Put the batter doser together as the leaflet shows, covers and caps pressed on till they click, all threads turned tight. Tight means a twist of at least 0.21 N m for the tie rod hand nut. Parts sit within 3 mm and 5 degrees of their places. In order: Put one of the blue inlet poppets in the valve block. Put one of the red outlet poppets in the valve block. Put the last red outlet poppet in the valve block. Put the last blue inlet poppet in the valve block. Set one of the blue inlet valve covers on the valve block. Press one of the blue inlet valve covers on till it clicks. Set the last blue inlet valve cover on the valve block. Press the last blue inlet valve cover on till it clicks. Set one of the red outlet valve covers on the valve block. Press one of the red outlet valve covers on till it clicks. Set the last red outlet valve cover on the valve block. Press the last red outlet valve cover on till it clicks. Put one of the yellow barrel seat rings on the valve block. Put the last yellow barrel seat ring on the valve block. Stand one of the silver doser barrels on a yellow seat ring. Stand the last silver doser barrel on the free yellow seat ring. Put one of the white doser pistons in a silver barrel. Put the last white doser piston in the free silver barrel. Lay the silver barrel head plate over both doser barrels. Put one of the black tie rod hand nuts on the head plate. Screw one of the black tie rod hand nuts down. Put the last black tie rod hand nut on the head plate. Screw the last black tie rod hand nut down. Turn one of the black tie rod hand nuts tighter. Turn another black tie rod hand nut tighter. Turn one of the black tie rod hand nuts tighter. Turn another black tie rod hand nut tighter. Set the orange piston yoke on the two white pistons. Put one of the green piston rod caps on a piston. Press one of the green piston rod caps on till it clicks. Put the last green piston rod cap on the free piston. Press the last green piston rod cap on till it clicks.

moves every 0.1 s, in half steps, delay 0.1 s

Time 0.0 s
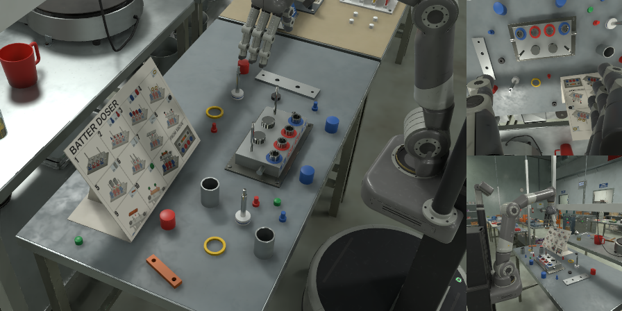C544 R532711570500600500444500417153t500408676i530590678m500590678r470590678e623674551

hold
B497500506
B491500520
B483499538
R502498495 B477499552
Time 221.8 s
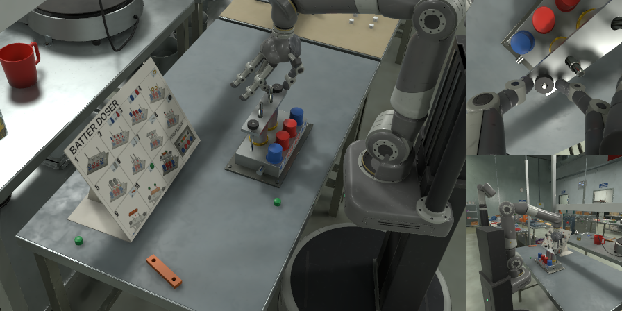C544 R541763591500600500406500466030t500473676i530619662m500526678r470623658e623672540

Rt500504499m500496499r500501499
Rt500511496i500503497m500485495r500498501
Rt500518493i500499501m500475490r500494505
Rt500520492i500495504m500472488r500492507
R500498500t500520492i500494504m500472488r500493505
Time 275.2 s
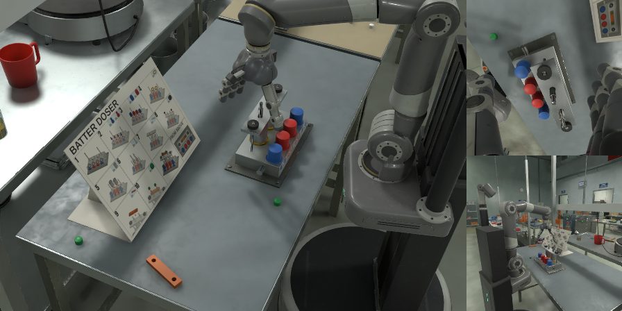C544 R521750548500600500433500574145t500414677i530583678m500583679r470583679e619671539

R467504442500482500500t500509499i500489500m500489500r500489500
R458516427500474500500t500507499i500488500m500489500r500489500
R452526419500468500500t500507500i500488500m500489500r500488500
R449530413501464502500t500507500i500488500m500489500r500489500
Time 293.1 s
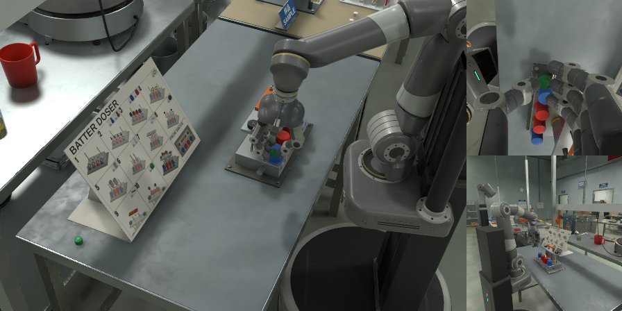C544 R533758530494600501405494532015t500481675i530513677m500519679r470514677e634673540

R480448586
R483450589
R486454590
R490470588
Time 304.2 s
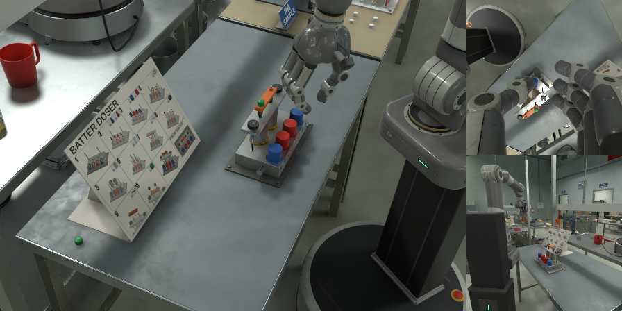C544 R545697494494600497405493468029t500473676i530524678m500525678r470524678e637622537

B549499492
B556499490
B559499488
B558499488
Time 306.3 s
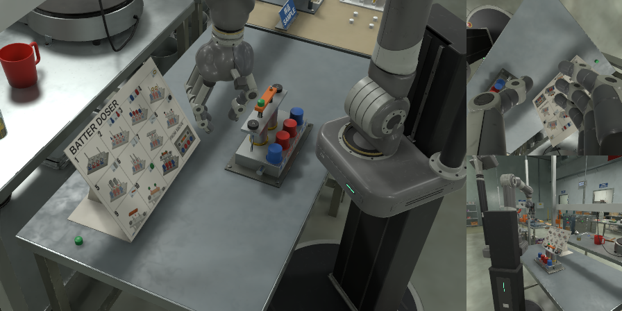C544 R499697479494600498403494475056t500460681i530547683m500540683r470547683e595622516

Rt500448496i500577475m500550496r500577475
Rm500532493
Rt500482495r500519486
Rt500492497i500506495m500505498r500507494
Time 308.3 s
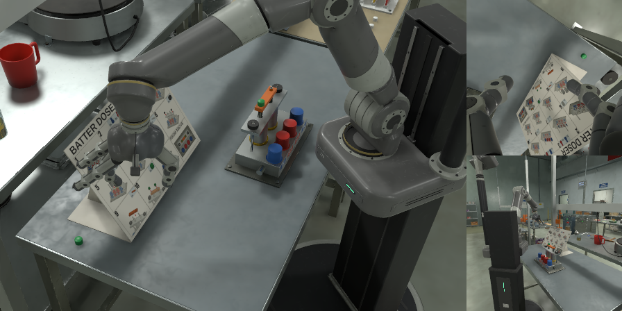C544 R451740467496599511400496498080t500441677i530625657m500543678r470624657e542638489

R426572505506514503500t500509500m500488500
R426574509506512503500t500509500m500488500
R427576513506512503500t500511499m500494499
R429576515504512501500t500511500m500495500
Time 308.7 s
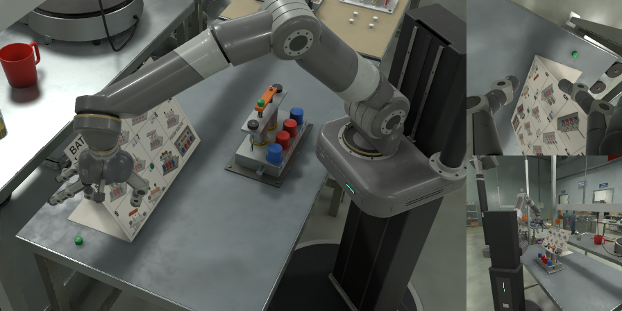C544 R435757469497599517400495509057t500450676i530625657m500530678r470624657e526653482

R431576516504512501500t500512500
R432578518506510503500t500512500
R434580518506510503500t500513500
R440580519504510501500t500502499m500496499r500499500
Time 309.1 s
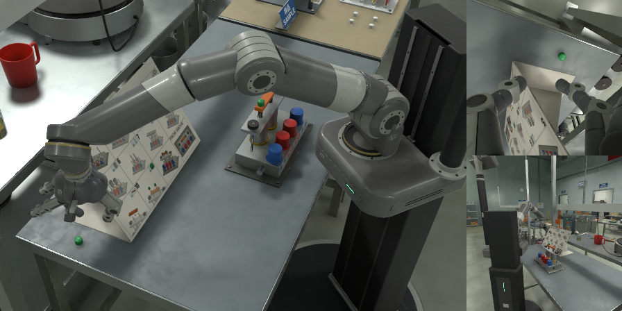C544 R420774473499598521402495517042t500463676i530625657m500528678r470624657e511674480

R447578516502506500500t500504499i500497503m500492498r500496504
R462568512502504502500i500500499m500499500r500501499
R479550507t500505499i500499500m500497499r500500501
R490530502500502502500t500502500i500502498m500504501r500502498
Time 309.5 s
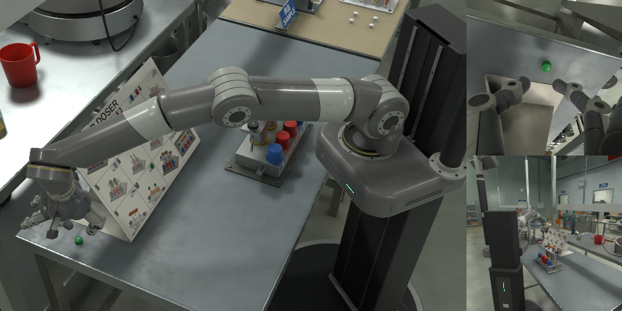C544 R412789475500597522402496521034t500467676i530623658m500524677r470624658e503691481

Rm500501500
Rt500502501m500504501r500501499
Rr500504496
Rt500502500
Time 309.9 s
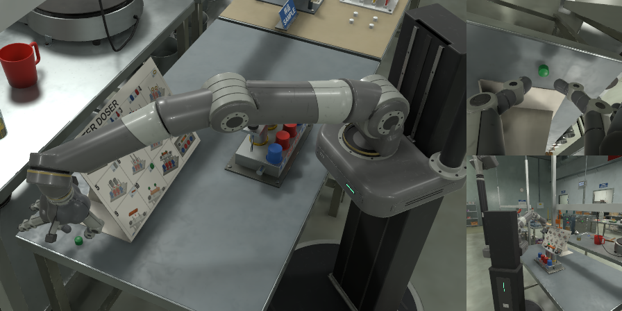C544 R411790475500598522403495522035t500469676i530625657m500527678r470622659e503693481

R500508498m500501500
R502524498
R502534498
R500532498
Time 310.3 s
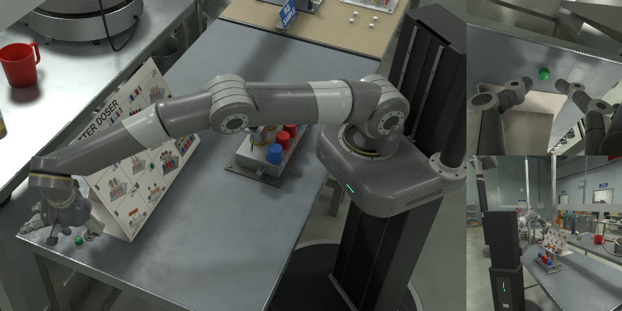C544 R411795475500597522402495522034t500470676i530625657m500528678r470622659e502695480

R500520498
hold
R500504500t500503500m500497500r500503498
Rt500504500m500495500
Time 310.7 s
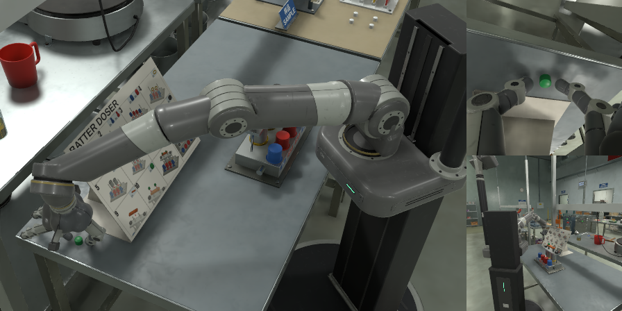C544 R411797475500598522402495522034t500471675i530625657m500527678r470623659e502697480

hold
R500504502502500502500t500504500m500495500
Rt500504500m500495500
Rm500495500
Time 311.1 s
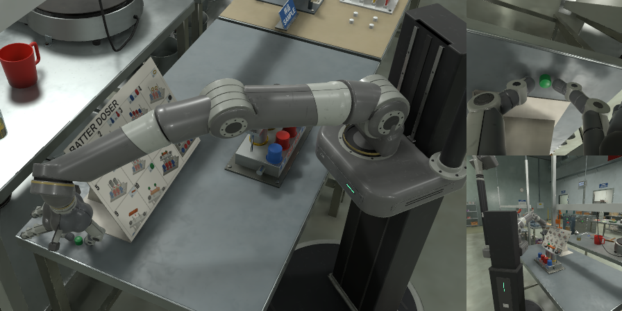C544 R412797475500597523403495522024t500474675i530625657m500521678r470624657e502696480

Rt500504501m500495500
Rm500495500
Rt500504500m500495500
Rt500505500m500495500
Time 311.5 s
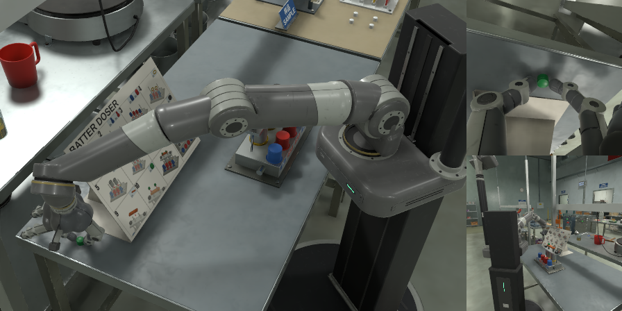C544 R412797475500597523403495522016t500477676i530625657m500516678r470625657e502696480

Rt500501499m500498499
Rt500504499i500497503m500494498r500497502
Rt500506498i500493506m500491496r500493506
Rr500493506
Ri500493506r500492506
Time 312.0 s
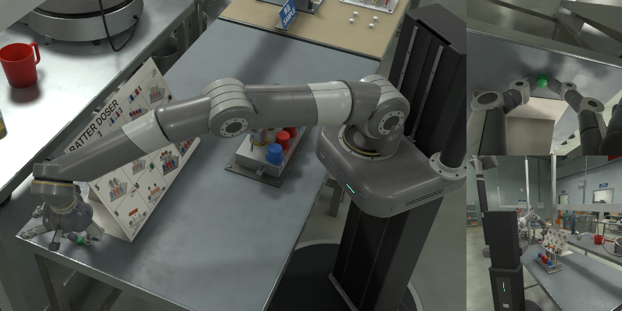C544 R412797475500597523403495522014t500478676i530621660m500515678r470621660e502696480

Ri500492506r500492506
Ri500492506r500492506
Ri500492506r500492505
R498500500i500492505r500492505
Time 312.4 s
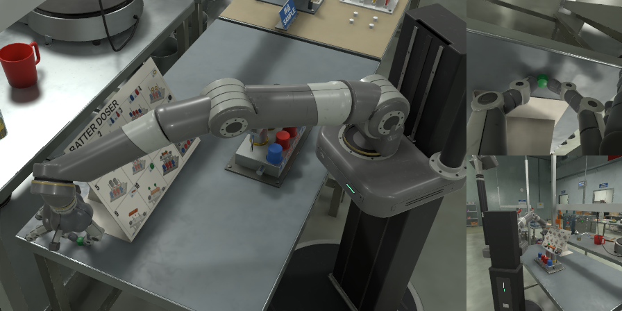C544 R412797475500597523403495522014t500478676i530612667m500514678r470612667e502696480

R498496500i500493504r500492505
R500490500i500497502m500494497r500492505
R500486500t500504499i500498501m500496499r500493504
R500488500t500503499i500500499r500500499
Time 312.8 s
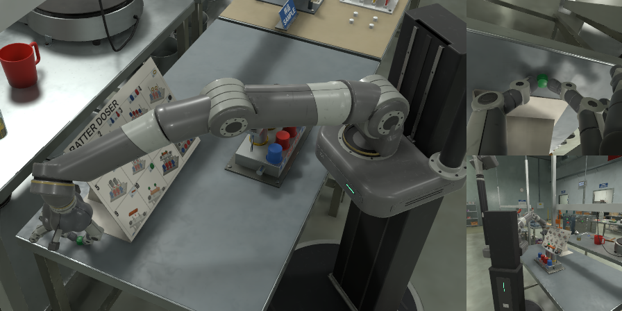C544 R411796475500597523403494522014t500478676i530606671m500515678r470602673e502695480

Ri500503497m500496499r500505497
Ri500503497r500508496
Ri500504498m500495498r500507496
hold
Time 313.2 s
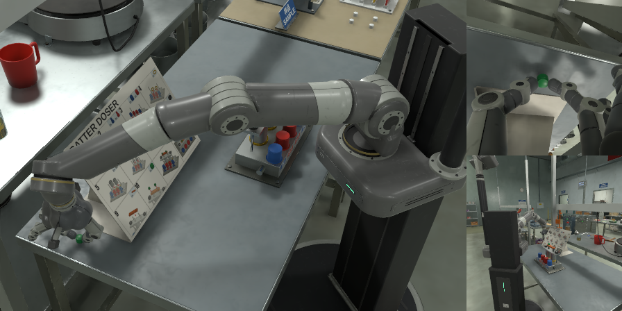C544 R411795475499597523403494522014t500478676i530607669m500516678r470607670e503694480

R505488497i500502499r500502498
R511470492
R527454480
R545444471
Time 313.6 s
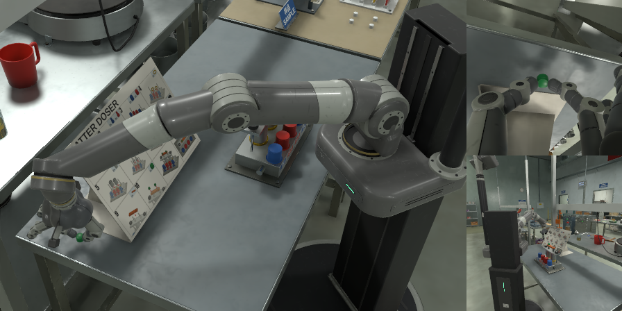C544 R413791474499597523403494522014t500478676i530609668m500515678r470609668e505688478

R562440465500502498500
R573440463
R580442466
R585442471500502498500t500504499i500498501m500493498r500499501
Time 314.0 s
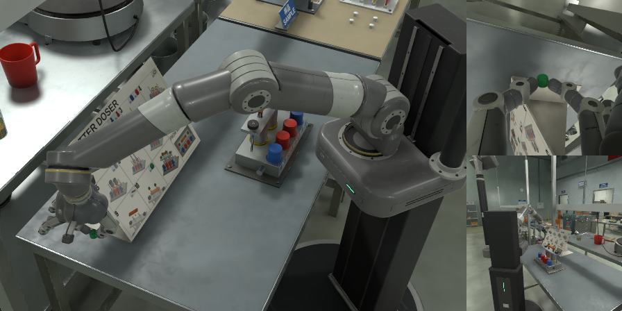C544 R427778466499597523403494522014t500478676i530610668m500515678r470609668e517668474

R588444483i500496502m500492497r500496503
R590448494500502498500t500505498i500494504r500495504
R591452512500504498500t500506498i500493504m500491497r500492504
R588456530i500493504r500492504
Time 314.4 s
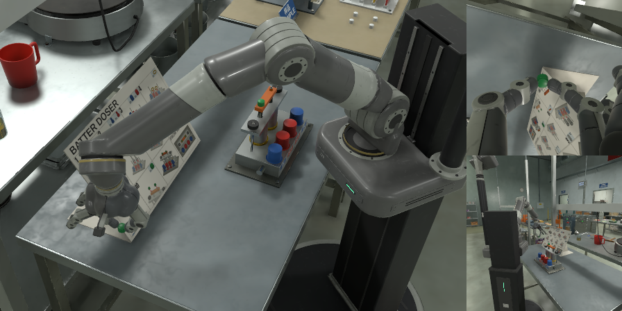C544 R447766463499598522403494523014t500478676i530605671m500515678r470606671e533650476

R582460549500502498500i500493504r500494503
R575466566i500494503r500494503
R565472579500504498500
R558476584
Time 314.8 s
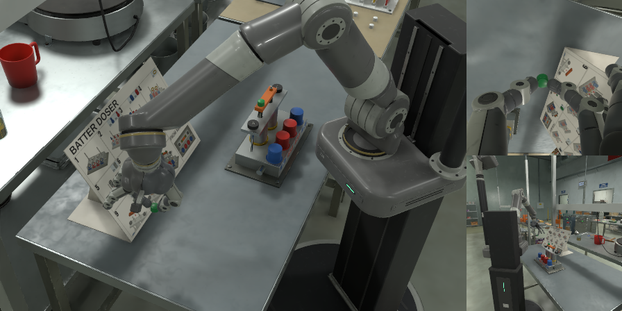C544 R465757475499598522403494525013t500478676i530598675m500515678r470598675e547636485

R553480589i500498501r500498501
R550484593502502498500
R549484592502504498500m500492497
R546486594
